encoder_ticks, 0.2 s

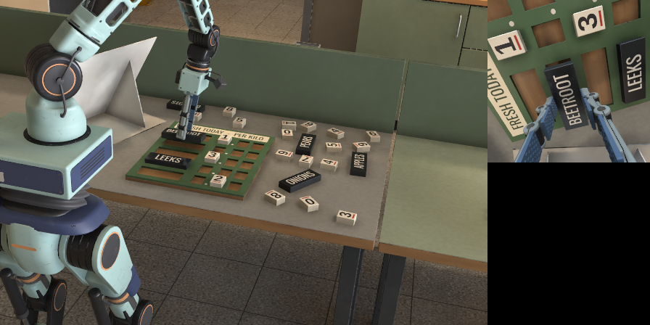R joints 47 40 27 107 -16 45 -102, 437 -167 64, -8 15 -99, -100 -1 8, 43. Torso joints 384. Base. Camera -1235 -748 850, 87 21 -45, 26 -96 6
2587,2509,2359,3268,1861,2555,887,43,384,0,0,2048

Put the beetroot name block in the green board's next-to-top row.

2584,2523,2354,3264,1856,2549,887,34,384,0,0,2048
